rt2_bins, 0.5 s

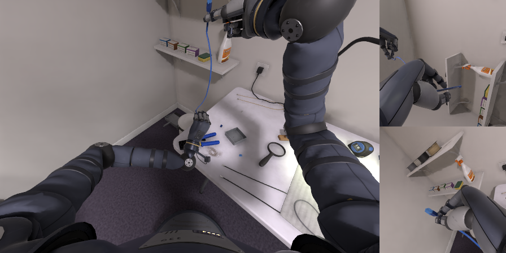R 543 -33 1259, 47 85 -26, 88 -48 0, 0, tips 15 40 126, 18 52 126, 6 45 63, -10 44 56, -22 42 50. L 557 -31 907, 99 10 -3, -8 58 -81, 1, tips 15 -35 124, 16 -59 125, 6 -43 74, -10 -41 66, -21 -39 60. Base. Head 2 50. Camera 127 3 1323, 65 3 -76, 4 -100 0

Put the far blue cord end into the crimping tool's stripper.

0 128 128 128 128 128 128 255 128 128 128 128 128 128 128 128 128 128 128 128 128 128 128 128 127 129 128 128 128 245 128 128 128 128 128 128 128 128 128 128 128 128 128 128 128 128 128 128 128 128
